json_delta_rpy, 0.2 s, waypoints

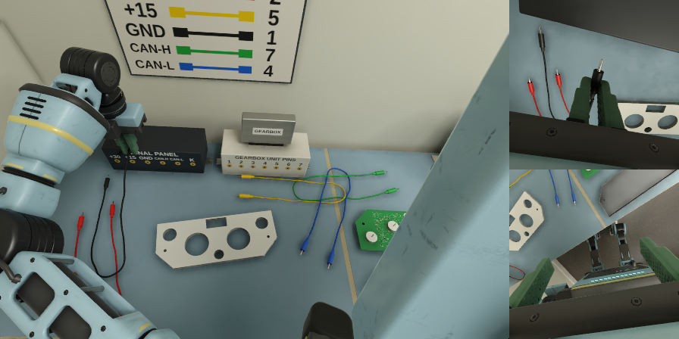R 364 29 438, 0 0 -100, 0 -100 0, 110. L 426 638 166, 1 0 -100, 34 -94 1, 11. Base. Camera 118 225 662, 58 18 -79, 36 -93 5

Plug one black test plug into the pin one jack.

{"right": {"position": {"x": 0.0, "y": -0.3, "z": 0.1}}, "left": {"position": {"x": 12.0, "y": -50.8, "z": 26.3}, "rotation": {"roll": -0.1, "pitch": 0.2, "yaw": 0.0}, "grip": 0.00}}
